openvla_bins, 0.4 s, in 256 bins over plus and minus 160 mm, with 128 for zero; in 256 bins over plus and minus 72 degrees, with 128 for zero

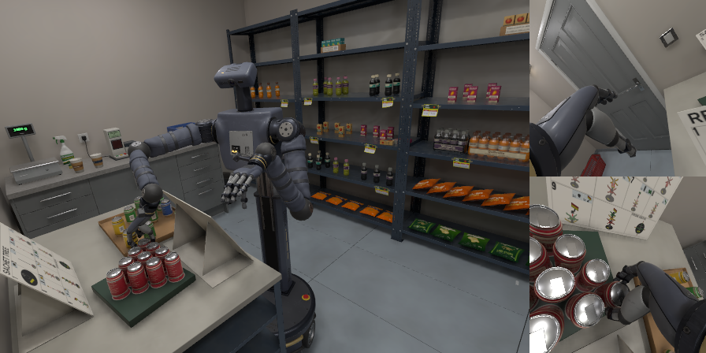R -470 270 1119, 25 91 34, -97 25 3, 49, tips 15 14 124, 24 79 125, 5 78 125, -10 42 56, -22 42 51. L -90 79 873, -18 96 -19, 42 25 87, 96, tips 15 12 123, 21 -106 124, 4 -106 125, -13 -107 122, -28 -104 102. Base. Camera 694, -9 -93 -34

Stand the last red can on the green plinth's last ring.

128 128 128 128 128 128 157 128 125 128 128 132 128 128 132 128 128 127 130 128 128 130 128 128 128 128 128 128 255 128 128 128 128 128 128 128 128 128 128 128 128 128 128 128 128 128 128
